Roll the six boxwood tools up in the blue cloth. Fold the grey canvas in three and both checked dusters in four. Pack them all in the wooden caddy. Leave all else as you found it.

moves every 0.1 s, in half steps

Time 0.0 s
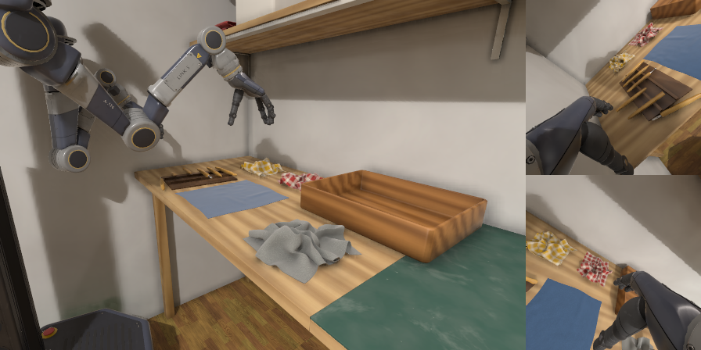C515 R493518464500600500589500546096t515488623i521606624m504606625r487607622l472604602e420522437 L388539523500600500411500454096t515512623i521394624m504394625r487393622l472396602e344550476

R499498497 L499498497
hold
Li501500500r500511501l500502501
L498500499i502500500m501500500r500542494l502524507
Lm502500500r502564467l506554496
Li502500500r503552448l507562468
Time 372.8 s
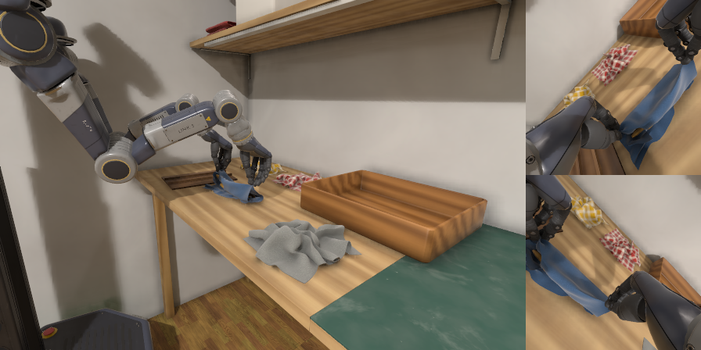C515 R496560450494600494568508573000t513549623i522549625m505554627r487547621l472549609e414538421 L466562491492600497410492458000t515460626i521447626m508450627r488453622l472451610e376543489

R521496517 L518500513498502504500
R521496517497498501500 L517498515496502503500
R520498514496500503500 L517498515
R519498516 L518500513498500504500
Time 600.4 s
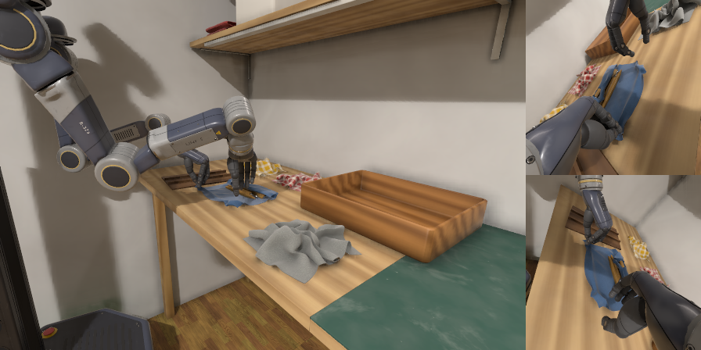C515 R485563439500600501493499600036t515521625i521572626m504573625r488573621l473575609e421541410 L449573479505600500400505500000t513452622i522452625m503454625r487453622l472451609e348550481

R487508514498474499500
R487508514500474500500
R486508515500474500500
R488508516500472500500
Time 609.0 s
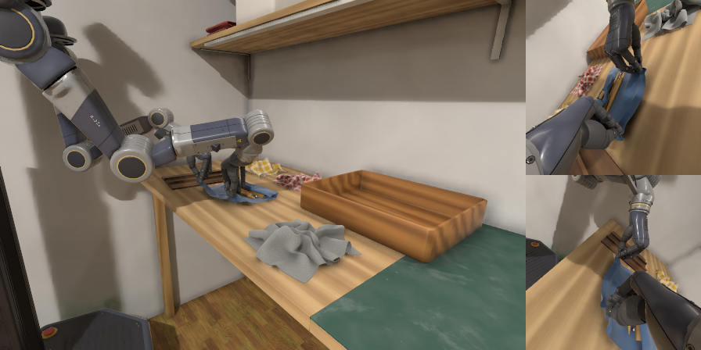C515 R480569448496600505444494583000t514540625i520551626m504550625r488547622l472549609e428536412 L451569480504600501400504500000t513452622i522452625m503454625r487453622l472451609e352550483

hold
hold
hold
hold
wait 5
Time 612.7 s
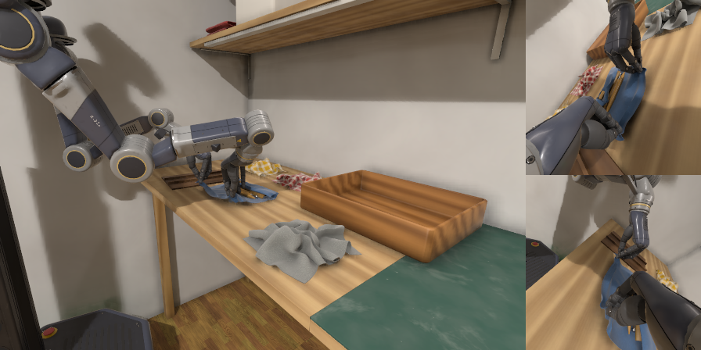C515 R480569448496600505444494583000t514540625i520551626m504550625r488547622l472549609e428536412 L451569480504600501400504500000t513452622i522452625m503454625r487453622l472451609e352550483

hold
hold
hold
hold
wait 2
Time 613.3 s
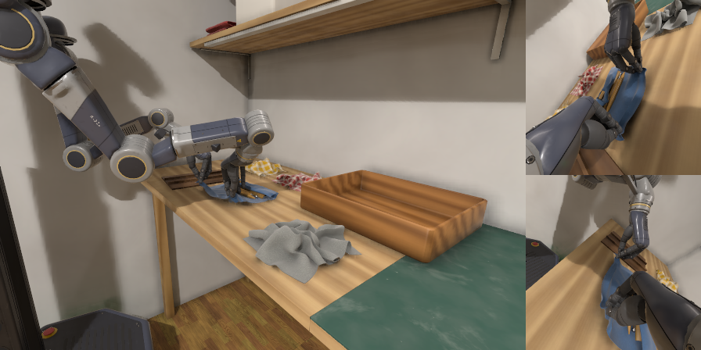C515 R480569448496600505444494583000t514540625i520551626m504550625r488547622l472549609e428536412 L451569480504600501400504500000t513452622i522452625m503454625r487453622l472451609e352550483

hold
hold
hold
hold
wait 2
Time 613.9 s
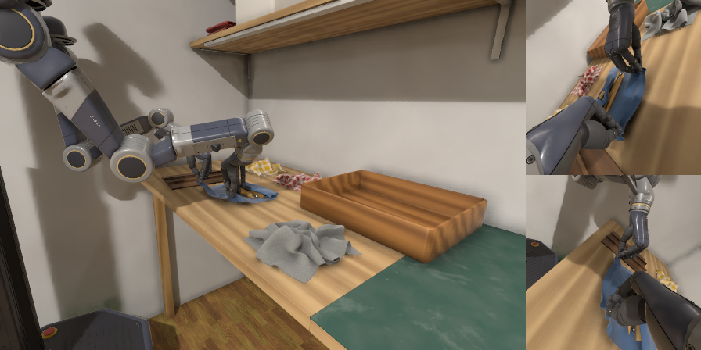C515 R480569448496600505444494583000t514540625i520551626m504550625r488547622l472549609e428536412 L451569480504600501400504500000t513452622i522452625m503454625r487453622l472451609e352550483

hold
hold
hold
R502494501501502503500 L501494503499500502500
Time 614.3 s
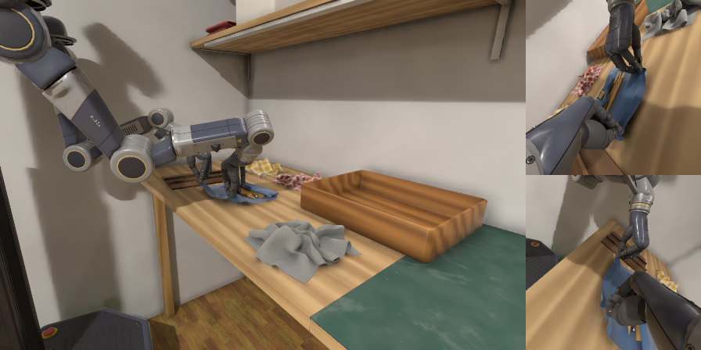C515 R480569449496600505444493583000t514540625i520551626m504550625r488547622l472549609e428536412 L451569480504600501400504500000t513452622i522452625m503454625r487453622l472451609e352550483

R506490505500504504500 L506486505500500504500
R510486507500506504500 L512480508499500506500
R511484510500506504500 L514478509499500506500
R513482511500508504500 L514478511501500507500
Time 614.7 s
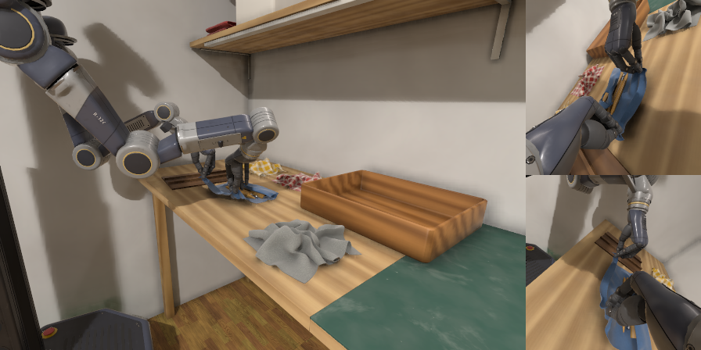C515 R482566450493600506448491585000t514540625i520551626m504550625r488547622l472549609e431534414 L453565482499600500400499500000t513452622i522452625m503454625r487453622l472451609e358549485

R515482510500508504500 L514478511501500507500
R515484510500508504500 L514478511498500508500
R514486511499508506500 L516482512500500509500
R514488511499506506500 L518484513501500507500
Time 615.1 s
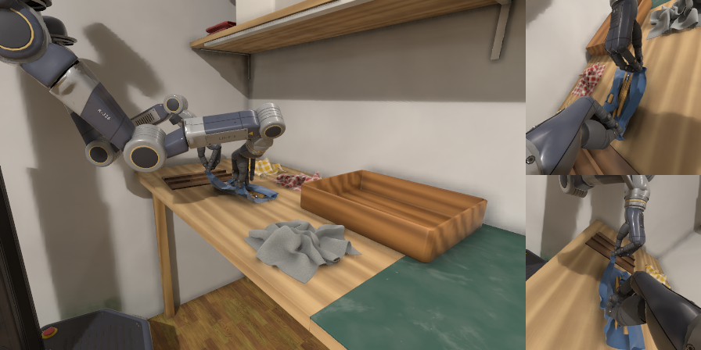C515 R486563453488599506453489588000t514540625i520551626m504550625r488547622l472549609e434530415 L457561485492600501400492500000t513452622i522452625m503454625r487453622l472451609e367546488

R514488511500506504500 L519486511501500507500
R516488512500506504500 L518488513500500509500
R518488513497506505500 L520488514500500509500
R518490513497506505500 L522490515500500509500
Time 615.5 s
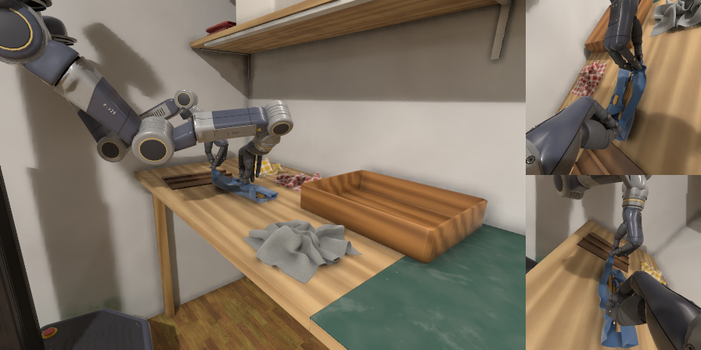C515 R490561456484599505458489590000t514540625i520551626m504550625r488547622l472549609e439526416 L462558488486599501401486500000t513452622i522452625m503454625r487453622l472451609e375543490

R518490513499508506500 L522490515500500509500
R516492512500508504500 L519492516500500509500
R516494512498506504500 L519494516500500509500
R516498512498506504500 L519498516500500509500
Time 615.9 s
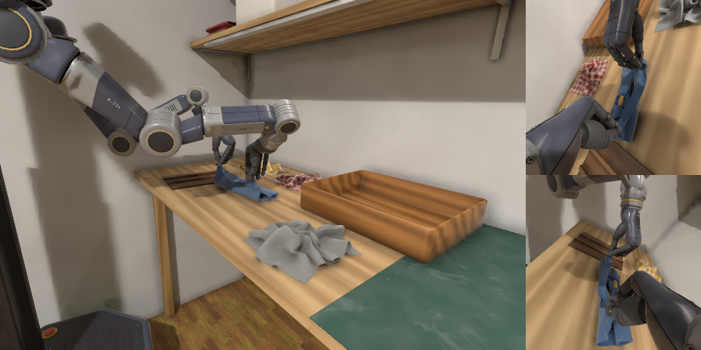C515 R494560459481598505463488592000t514540625i520551626m504550625r488547622l472549609e443521417 L466557492478598501402478501000t513452622i522452625m503455624r487453622l472451609e383538493

R516498512499506502500 L520500514500500509500
R514500511499506502500 L520500514500500509500m502506497
R514500511499506502500 L518500513500500509500
R513500511499506502500 L514500511501500507500
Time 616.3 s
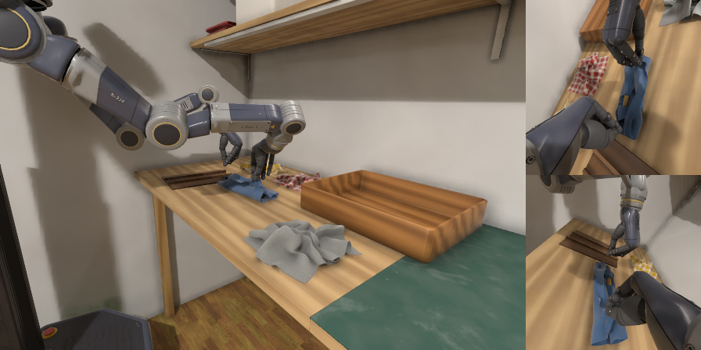C515 R498560462479598505467488594000t514540625i520551626m504550625r488547622l472549609e447517417 L470557495471596500404471501000t514451622i522453625m503454625r487453622l472451609e389533495

R510500507499506502500 L509500509499500506500t502507503i499497501m501495501r500496500l501496500
hold
L499498502m500496500l500497500
R496498500 Lt502499500i499505498m500499500
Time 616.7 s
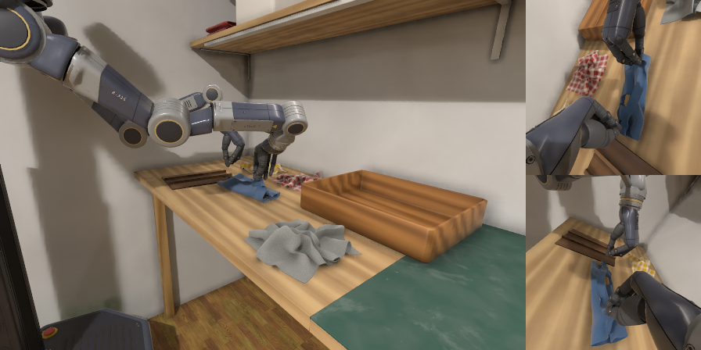C515 R499560462478597505470488594000t514540625i520551626m504550625r488547622l472549609e448515417 L471557496469595500405469501000t514452623i522448626m504452624r487449622l473447609e392531495

Lt501502500i499504499m499498501
Lt501506500i500502499m499497501
Lt500506501i500501500
Lt500505501
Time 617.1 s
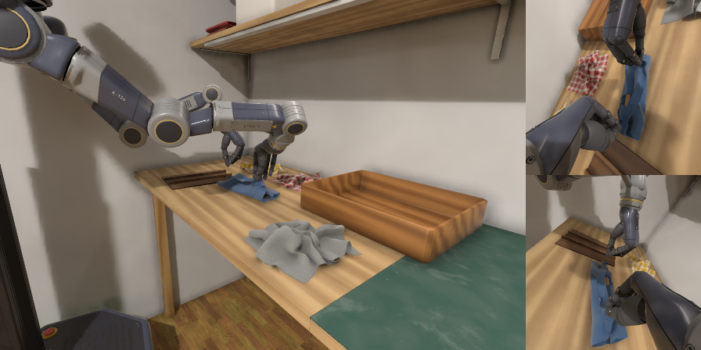C515 R499560462478597505469488594000t514540625i520551626m504550625r488547622l472549609e448515417 L471557496469595500405469501000t514452621i522448626m503452624r487449622l472447609e392531495

Lt500503501i500501500
hold
Lt500504500i500501500m499497502
hold
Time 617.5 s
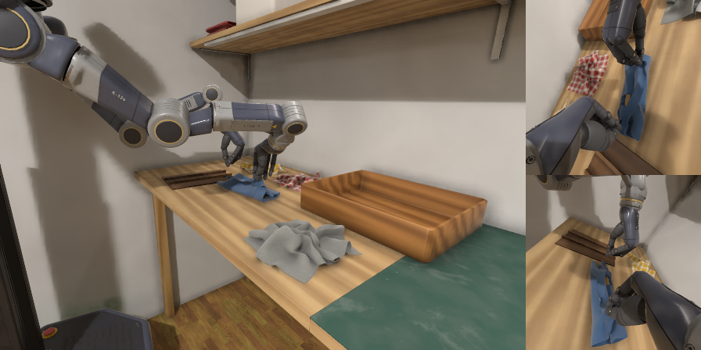C515 R499560462478597505469488594000t514540625i520551626m504550625r488547622l472549609e448515417 L471557496469595500405469501000t514452621i523449626m503452624r487449622l472447609e392531495

Lt499504500m499496502
Lt499504500i501499500m499496502
hold
hold
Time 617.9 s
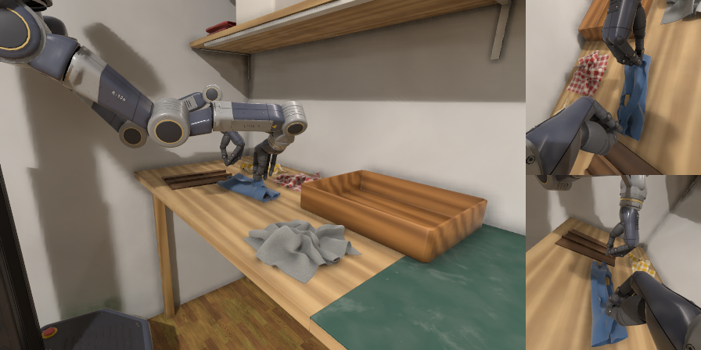C515 R499560462478597505469488594000t514540625i520551626m504550625r488547622l472549609e448515417 L471557496469595500405469501000t512456621i523453625m502449626r487449622l472447609e392531495

hold
hold
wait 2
L494496495501494494500t501501501i501492503m499500500l500499500
L492492489502490487500t501507501i502489503m500495500r500495500l500494501
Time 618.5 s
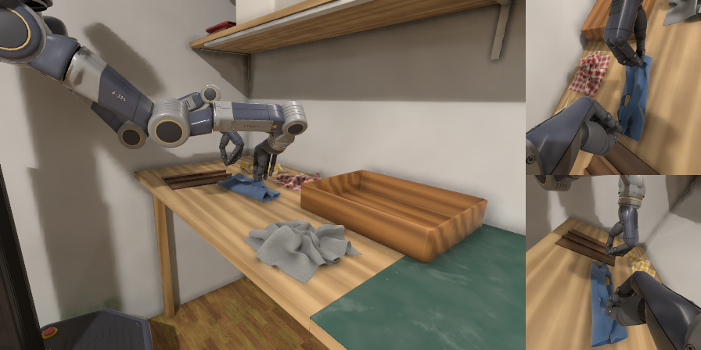C515 R499560462478597505469488594000t514540625i520551626m504550625r488547622l472549609e448515417 L471557495472596499404472498000t512457621i523450626m502448626r487449622l472447609e391532495

L486488487501488485500t501515502i502484503m500489501r500489500l500491500
L485486486502486483500t501516501i501484501m500487500r499485501l500489500
L486488484502484481500t501511502i500486501m500490500r501491500l500493500
L488490483503486479500t501505501i499493498m501495499r501495500l500493500
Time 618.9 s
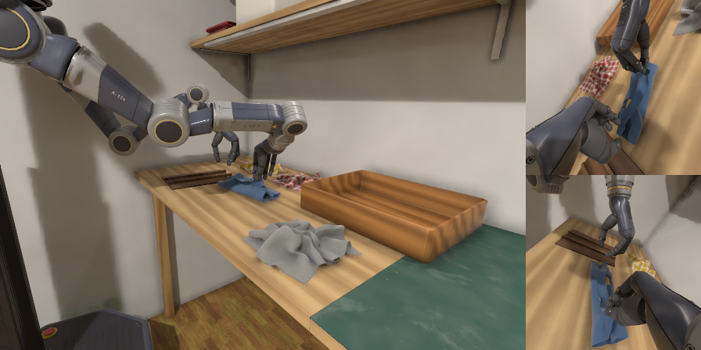C515 R499560462478597505469488594000t514540625i520551626m504550625r488547622l472549609e448515417 L469554492486599499402486487024t513473623i524433628m502435626r487435622l472436609e384537492

L492492485503486479500t501501501i498498498
L494494486502486481500t501501500i498499498m501498499r500498500l500496500
L498498486502488481500t501509501i499491500m501490500r500490500l500489500
L503500486504490482500t501516501i499484500m501485500r500486500l500484500
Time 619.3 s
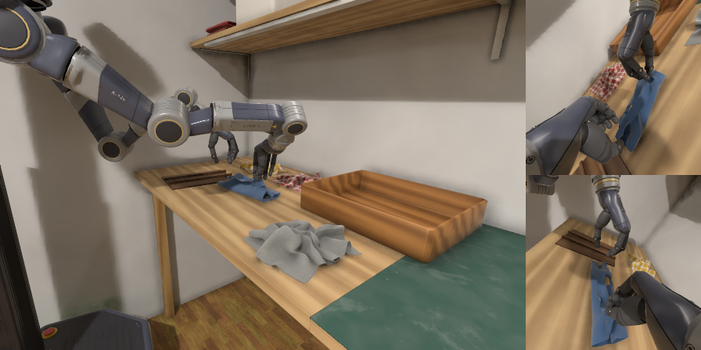C515 R499560462478597505469488594000t514540625i520551626m504550625r488547622l472549609e448515417 L469554489501600500403501477034t514478624i522428626m503429626r488429622l472427610e377542489

L504502487503490484500m501486500
L507504486503490484500t501508500i499493499r500491500l501492500
L507506486506490483500
L507508486506492483500
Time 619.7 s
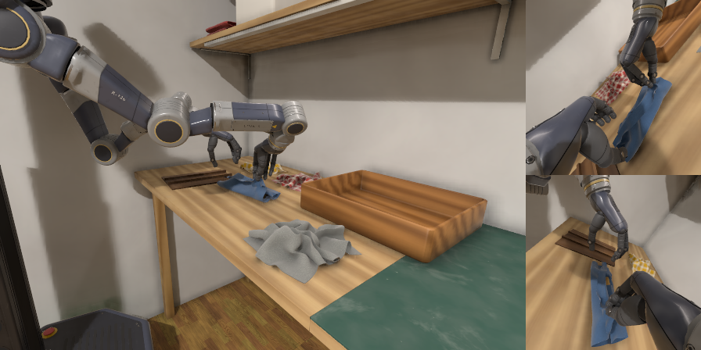C515 R499560462478597505469488594000t514540625i520551626m504550625r488547622l472549609e448515417 L471555486512599504405512471056t515489624i521418625m504418626r488418622l473415610e372545487

L508508484506492483500
L510508485506492483500
L510510489505492485500
L507512490505490485500
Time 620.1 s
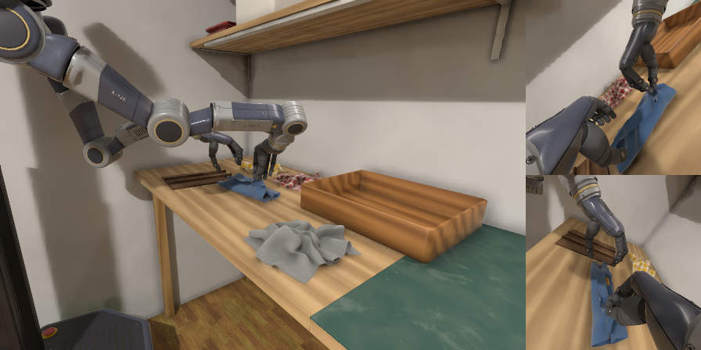C515 R499560462478597505469488594000t514540625i520551626m504550625r488547622l472549609e448515417 L474557483523597509409525466056t515489624i521418625m504418626r488417622l473415610e368546485

L506512492505490485500
L503512493506492487500
L503514495506492487500
L502518496507490486500
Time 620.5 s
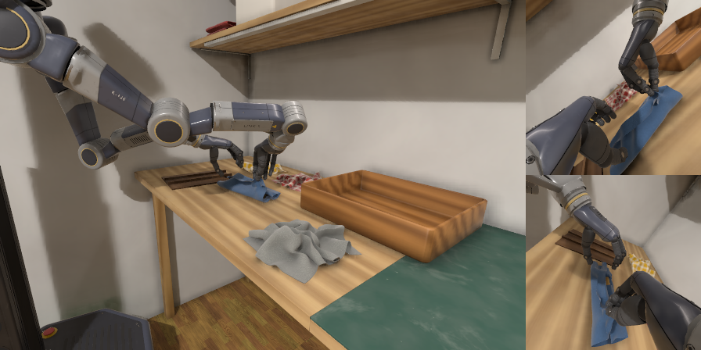C515 R499560462478597505469488594000t514540625i520551626m504550625r488547622l472549609e448515417 L476560482534593516416537461056t515489624i521418625m504418626r488417622l473415610e364547483

L504520497507488486500
L504520497506488487500
L503516499505492489500
L503510499503496493500
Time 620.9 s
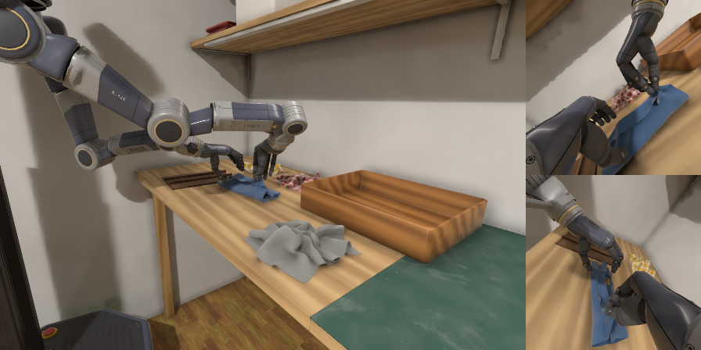C515 R499560462478597505469488594000t514540625i520551626m504550625r488547622l472549609e448515417 L477564482540589522422546457056t515489624i521418625m504418626r488417622l473415610e362548482

L505506504
L508500506501498498500
L513498511
L515498510
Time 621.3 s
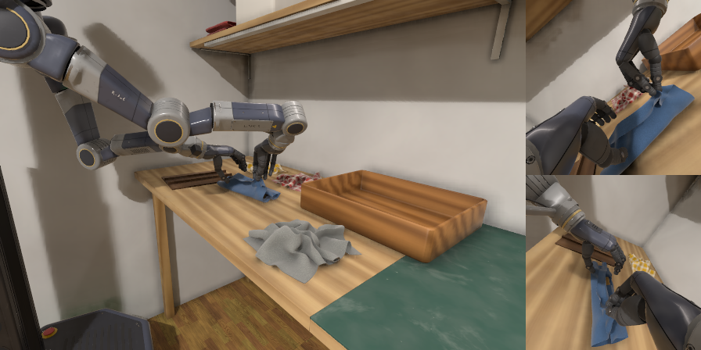C515 R499560462478597505469488594000t514540625i520551626m504550625r488547622l472549609e448515417 L480564483541588524424547456056t515489624i521418625m504418626r488417622l473415610e364548482

L514496511
L513496511
L510498507
L508498506
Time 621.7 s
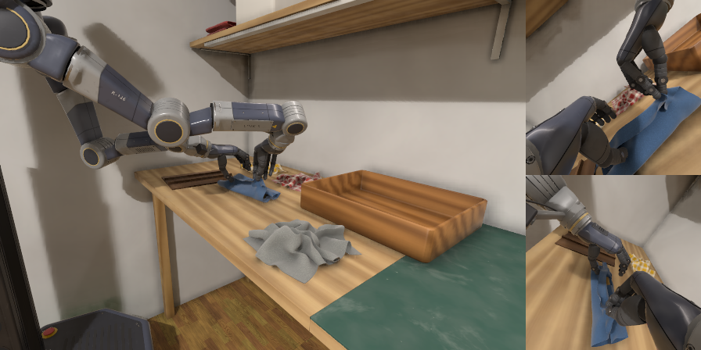C515 R499560462478597505469488594000t514540625i520551626m504550625r488547622l472549609e448515417 L483564485541588524424547456056t515489624i521418625m504418626r488417622l473415610e366547483

hold
hold
hold
L498498499
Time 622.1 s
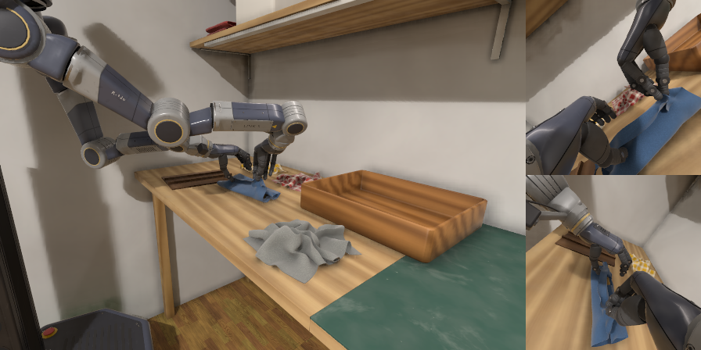C515 R499560462478597505469488594000t514540625i520551626m504550625r488547622l472549609e448515417 L483564486541588524424547456056t515489624i521418625m504418626r488417622l473415610e367547483

hold
R501500503 L502498501
R503502504501502498500 L505496504
R505502504502504496500 L508496506
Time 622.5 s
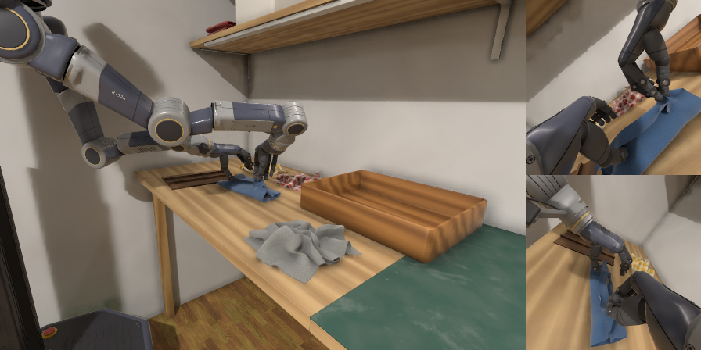C515 R500561463479598506470488595000t514540625i520551626m504550625r488547622l472549609e449515417 L485564486541588524424547456056t515489624i521418625m504418626r488417622l473415610e368547483

R504502506502504496500 L508496506
R505502507502504496500 L509496509
R506504505502504496500 L509496509
R505504504502504496500 L508496506
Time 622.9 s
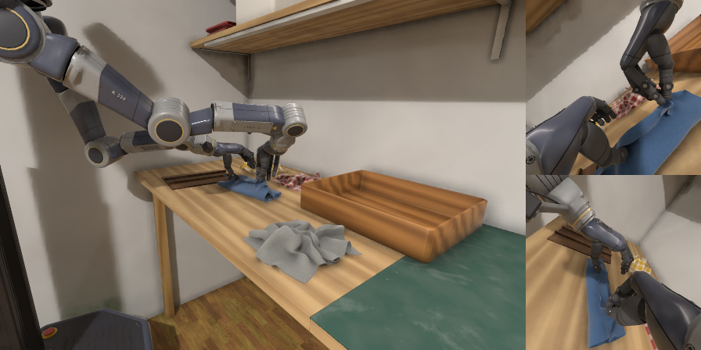C515 R502562464481598507472488595000t514540625i520551626m504550625r488547622l472549609e449515417 L487563488541588524424547456056t515489624i521418625m504418626r488417622l473415610e370546483

R503504504 L508496506
R503506504500502496500 L507496508
R503506504500504496500 L507496508
R503506504502504496500 L508496506
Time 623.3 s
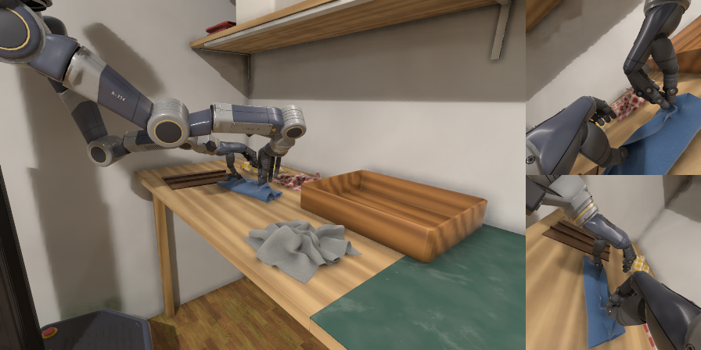C515 R503564465484598508475488596000t514540625i520551626m504550625r488547622l472549609e448516417 L489563489541588524424547456056t515489624i521418625m504418626r488417622l473415610e372545484

R503506504502504496500 L508498506
R503506504 L509500509499500502500
R503506504499504497500 L509500509498500504500
R504506502500506496500 L512500508497500505500
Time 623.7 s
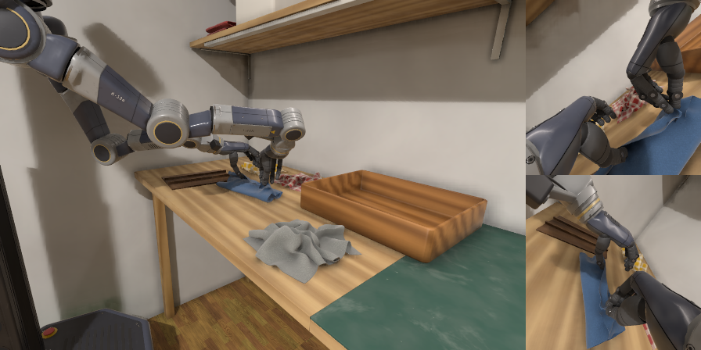C515 R504565466486599509477488597000t514540625i520551626m504550625r488547622l472549609e448516417 L492563491539589523423545456056t515489624i521418625m504418626r488417622l473415610e374544484

R504508502502504496500 L509502509497500507500
R501506503502502496500 L507502508496500505500
R500504500 L506502505496500503500
R499502502501502498500 L504500502498500504500
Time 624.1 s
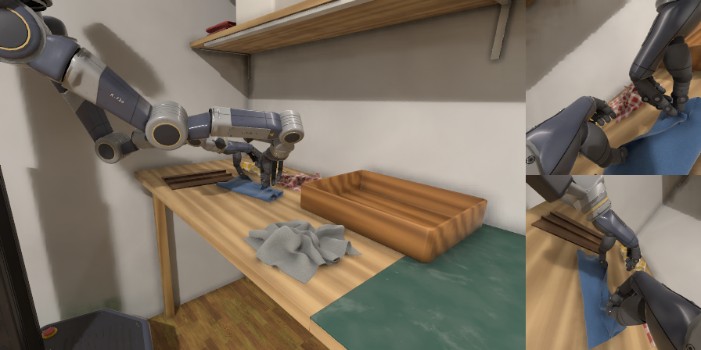C515 R505567467489599510479488597000t514540625i520551626m504550625r488547622l472549609e447517417 L494564493536591521421541454056t515489624i521418625m504418626r488417622l473415610e377542485

hold
hold
R496498498
hold
hold
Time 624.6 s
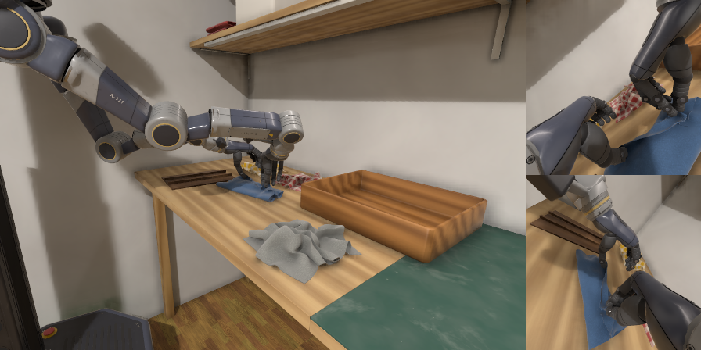C515 R505567467489599510479487597000t514540625i520551626m504550625r488547622l472549609e447517417 L494564492535591520421540454056t515489624i521418625m504418626r488417622l473415610e378542485

R498498499t504529487i499484493m500493496r500501500l500501500
R499498497t503514493i500495497m500502498r499508501l499507501
R502498496t501494499i500511501m500514501r499516501l498516501
R502498496t501483500i499513499m501518501r500518500l499518500
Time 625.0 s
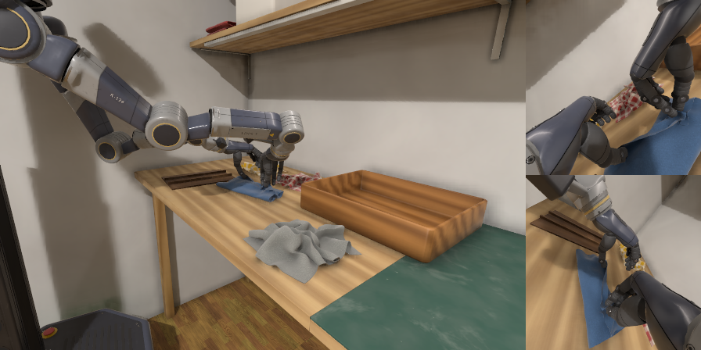C515 R506567466489599510479487597000t514541623i522553626m504554625r487554622l471556610e447517417 L494564492535591520421540454056t515489624i521418625m504418626r488417622l473415610e378542485

R502498496t501480501i499518500m500517501l500512500
R502498496t500486500i500512499m500508499r501509499l501507499
R503498495t500496500i500506500m500502499l501505499
R503498495
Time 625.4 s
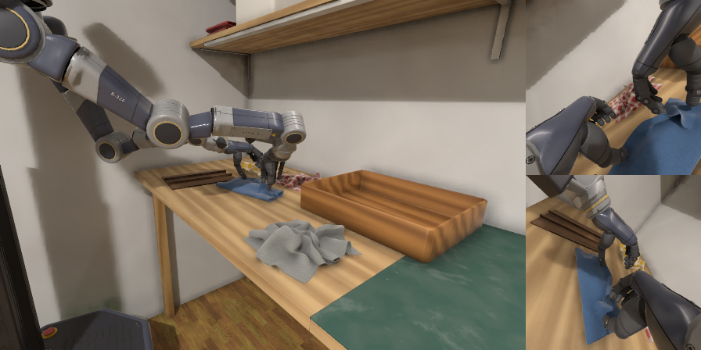C515 R507567466489599510479487597031t515523624i521569625m504570625r487568622l472569610e448516416 L494564492535591520421540454056t515489624i521418625m504418626r488417622l473415610e378542485

R502498496
R500496496
R501492494 L499500502
R501488494 L501500503
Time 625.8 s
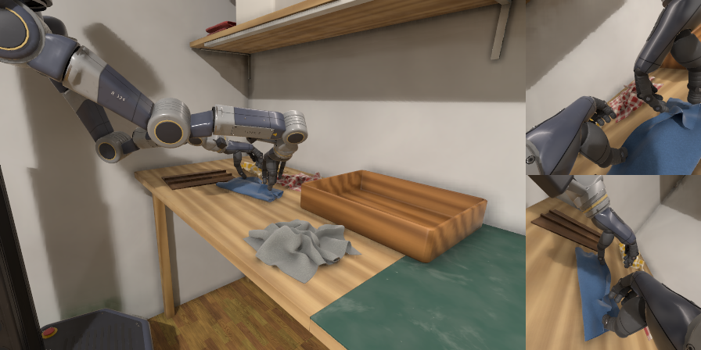C515 R508567465489599510479487597030t515524624i521569625m504569625r488570621l472572609e449515415 L494564493535591520421540455056t515489624i521418625m504418626r488417622l473415610e378542485

R503482495 L505500504
R501476494 L505502504499500502500
R501476494 L505502504
R501478494t500496500i500504500m500504500r500505500l500504500 L504500502
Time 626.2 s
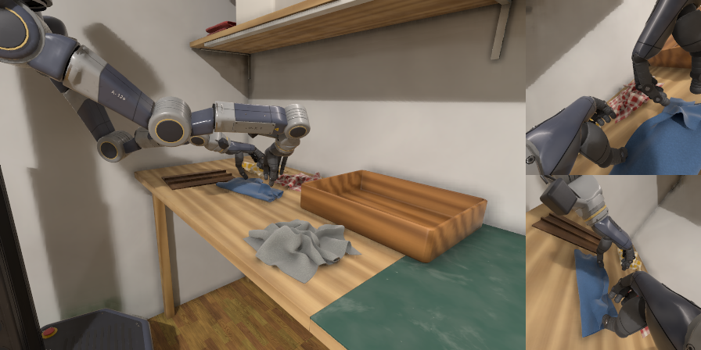C515 R509563463489599510479487597030t515524624i521569625m504569625r488570621l472572609e450515415 L495565493534592520420540454056t515489624i521418625m504418626r488417622l473415610e379541485

R503480486500504500500t500490500i500510500m500510500r500510500l501508500 L504500502
R503484479500508500500 L502500501499500502500
R501488471501512498500l500505500 L499500502
R500488464499516497500l500503500 L500500500
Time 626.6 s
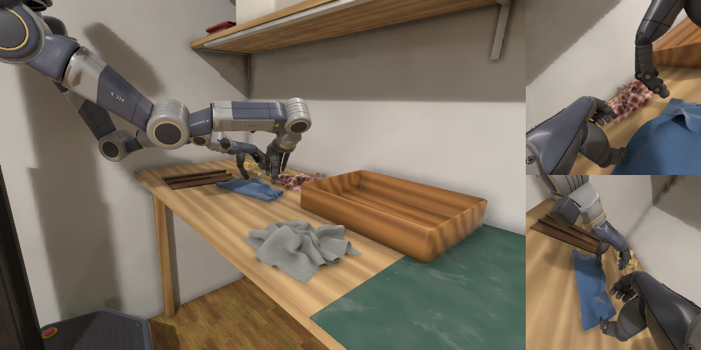C515 R510559459490599511485487598049t515515624i521579625m504579625r488579621l473580609e448517415 L496565494533592520420539454056t515489624i521418625m504418626r488417622l473415610e380541485

R500488460500520496500 L500500500
R501488456502524496500e476530499 L500498500
R501490452502528496500 L499500502
R502490450500528496500 L501500503
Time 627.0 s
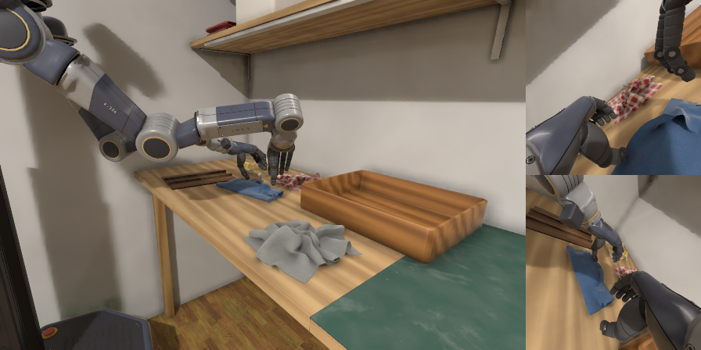C515 R511557449496599514502487599050t515514624i521579625m504579625r488579621l473581609e442525414 L496565494533592520420539454056t515489624i521418625m504418626r488417622l473415610e381541485

R499490451500528496500 L502500501497500501500
R499490453500528496500
R500492458499526497500 L499498502500500500500
R500494462499522497500
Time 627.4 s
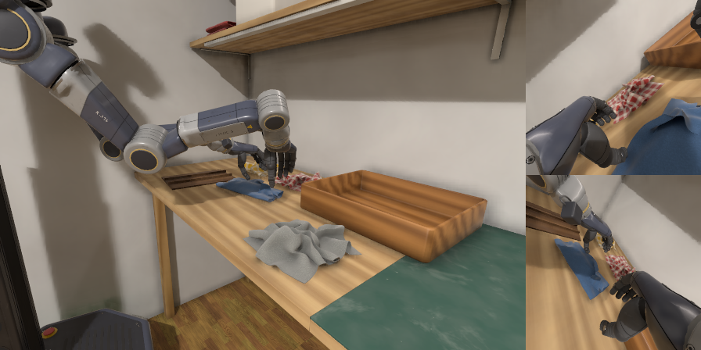C515 R512555439501599514523486596050t515514624i521579625m504579625r488579621l473581609e436531412 L497565494533593519420538454056t515489624i521418625m504418626r488417622l473415610e381540485

R499494470499518497500
R497496479499512497500 L498500499
R499496488499506497500
hold
